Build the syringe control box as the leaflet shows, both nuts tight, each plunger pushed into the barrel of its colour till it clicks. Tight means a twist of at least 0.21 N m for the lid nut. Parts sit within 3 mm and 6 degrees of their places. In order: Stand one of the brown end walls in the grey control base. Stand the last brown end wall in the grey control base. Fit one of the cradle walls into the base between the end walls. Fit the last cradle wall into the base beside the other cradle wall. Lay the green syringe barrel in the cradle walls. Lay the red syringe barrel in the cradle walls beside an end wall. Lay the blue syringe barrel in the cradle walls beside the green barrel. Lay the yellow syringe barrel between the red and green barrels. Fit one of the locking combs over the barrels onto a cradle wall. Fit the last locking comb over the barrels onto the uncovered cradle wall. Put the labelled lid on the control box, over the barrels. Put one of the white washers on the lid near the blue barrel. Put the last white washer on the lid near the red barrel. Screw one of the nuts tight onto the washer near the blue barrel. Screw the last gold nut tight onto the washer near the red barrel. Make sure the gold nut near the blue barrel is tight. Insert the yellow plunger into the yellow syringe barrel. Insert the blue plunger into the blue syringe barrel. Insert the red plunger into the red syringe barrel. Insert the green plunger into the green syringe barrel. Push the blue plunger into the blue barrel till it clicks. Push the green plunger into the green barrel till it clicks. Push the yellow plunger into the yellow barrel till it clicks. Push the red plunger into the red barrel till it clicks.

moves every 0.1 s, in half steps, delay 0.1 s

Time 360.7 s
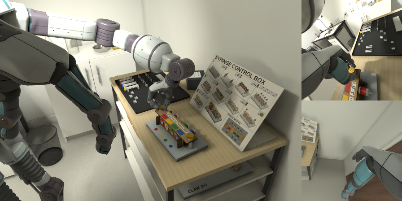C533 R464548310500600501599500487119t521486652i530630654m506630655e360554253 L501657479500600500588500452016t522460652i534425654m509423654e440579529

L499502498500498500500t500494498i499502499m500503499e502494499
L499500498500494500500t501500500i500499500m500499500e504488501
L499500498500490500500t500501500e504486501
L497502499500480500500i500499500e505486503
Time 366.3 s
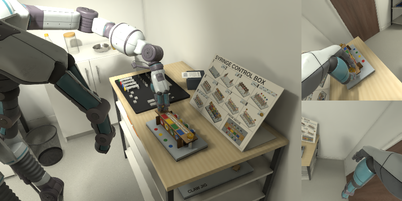C533 R464548310500600500599500487119t521486652i530630654m506630655e360554253 L500657479499600500468500595017t523460652i534424654m509422654e407571568

L504502501500588500500
L504502501501598502500
L506502498503606501500e582514416
L506502498503612501500
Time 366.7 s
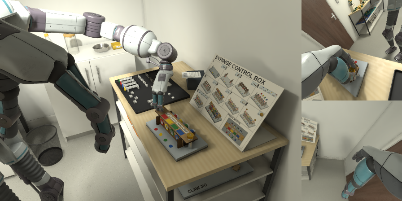C533 R464548310500600500599500487119t521486652i530630654m506630655e360554253 L500657480500600500532500595016t522460652i534424654m509422654e418576558

L504502499503614501500
L503502497505614503500e576494412
L503502495504614501500
L503502495504612501500
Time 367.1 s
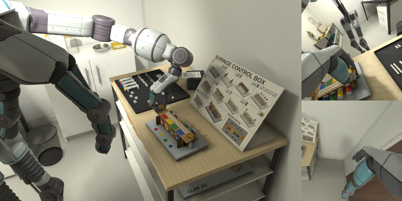C533 R464549310500600500599500487119t521486652i530630654m506630655e360553253 L501657480501600499591500541017t522460652i534425654m509422654e433576541

L501500496504612501500e541480445
L499500496504582501500t499477492m499512495
L499500496504538501500
hold
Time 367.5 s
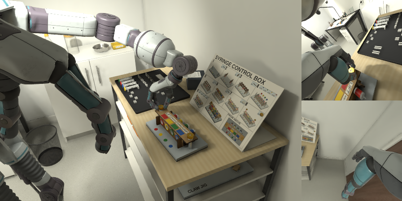C533 R464548310500600500599500487119t521486652i530630654m506630655e360553253 L501657479500600499597500477017t522460652i534425654m509422654e441573531

hold
L499502496502496499500t499479493i499510497m500511496
L499502496502494499500t500490497i499504499m500505498e504490499
L499502496500490500500t501500500i499500500m500501500e504484501
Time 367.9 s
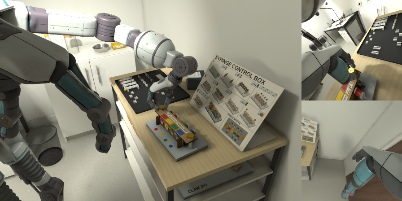C533 R464548310500600500599500487119t521486652i530630654m506630655e360553253 L501657479500600501597500477017t522460652i534425654m509422654e442573530

L499502496500478500500t500501500i499499500m499500500e501488504
L499500498500444500500i500499500m500499500
L500500500500410500500t499500500i500499500e475512538
L501500502498392501500t500501500i500499500m500498500
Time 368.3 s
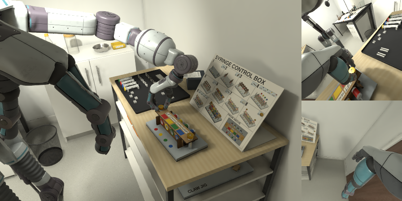C533 R464549310500600501599500487119t521486652i530630654m506630655e359553253 L501657479500600502600500506021t522463653i534422654m509421654e441571531

L499498503497388499500i500499499
L499496503497388499500
L499498503496388499500t501500499
L499500503496386499500e418498590
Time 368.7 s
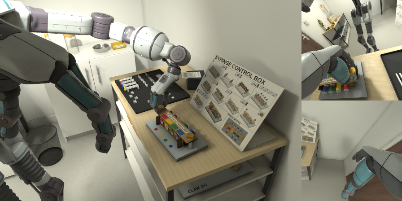C533 R464548310500600501599500487119t521486652i530630654m506630655e360554253 L501657479500600503565498576023t522464653i534421654m509419654e431574544

L497498503496388499500i500501500
L496498501495398497500
L497498499497408497500t499502501i500497501e432474562
L497500499497418497500t499499500i499499500m500501499
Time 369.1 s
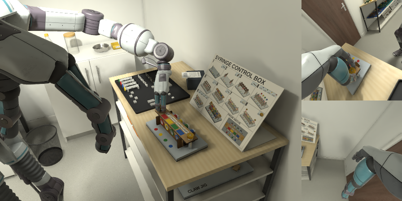C533 R464548310500600501599500487119t521486652i530630654m506630655e360554253 L501657479498600502494498600023t522464652i534421654m509419654e415573561

L497498499497430497500t499501501i500498501m500499500
L496504499497438499500
L497500499497442499500
L499498498499444498500e474502517
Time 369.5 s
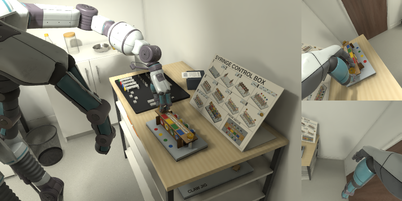C533 R464549310500600501599500487119t521486652i530630654m506630655e359553253 L501657479498600501446498584026t521466653i534419655m509419654e407568569

L497500499499444498500e470522512
L497502499499444498500e469540508
L500498500501442497500e471550501
L499502498501438497500
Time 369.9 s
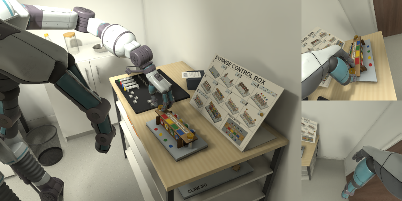C533 R464548310500600501599500487119t521486652i530630654m506630655e360553253 L501657479498600499417499556027t521466653i534419655m509419654e402571571

L501500497501432497500
L500500500501426497500
L500500500502416499500
L501500497504400499500
